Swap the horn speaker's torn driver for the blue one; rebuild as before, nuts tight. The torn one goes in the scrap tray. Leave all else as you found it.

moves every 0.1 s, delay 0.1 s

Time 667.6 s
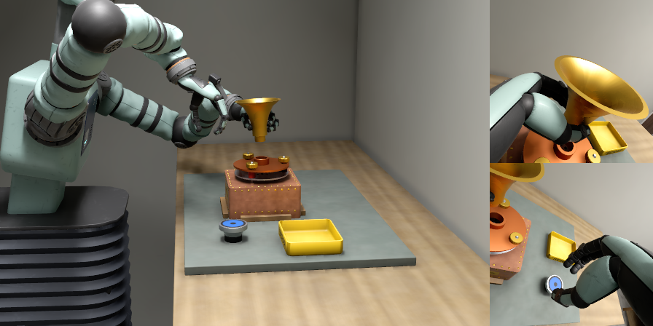C515 R480573611500600500591500458033t512517604i520562605m505562605e438516550 L507577648510531405400500490029t512482604i520441605m506440605e453601746

L491493555t503487497
L492495558
L492496557
L492496557
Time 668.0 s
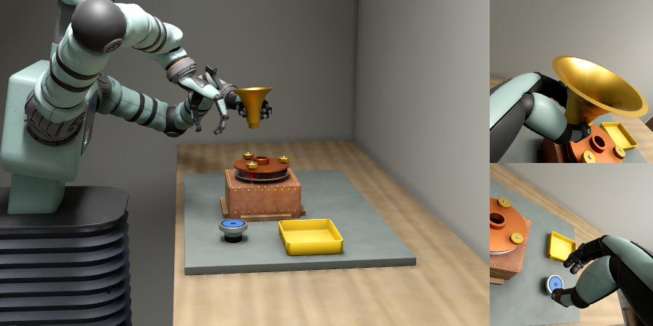C515 R480573611500600500591500458033t512517604i520562605m505562605e437516550 L503575673510531405400500490029t513482604i520441605m506440605e440596768

L492495557
L492495557
L492496558
L492496558
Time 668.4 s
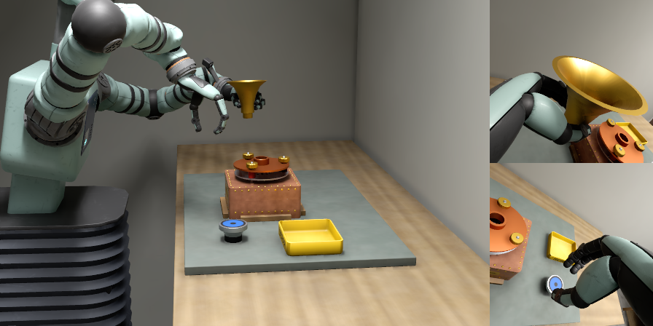C515 R480573612500600500591500458033t512517604i520562605m505562605e438516550 L499574698509531405400500490029t513482604i520441605m506440605e421585785

L492495557e459486518
L493495557e465501510
L493496557e471510505
L493496554e477512502
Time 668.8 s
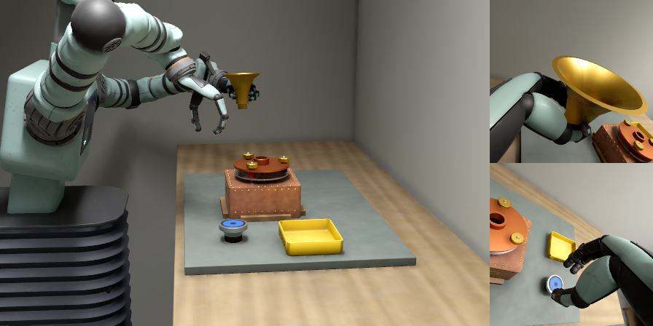C515 R480573612500600500591500458033t512517604i520562605m505562605e438516550 L496572723509531405400500490029t513482604i520441605m506440605e404583791

L493496549
L494497539
L495497529
L497497520
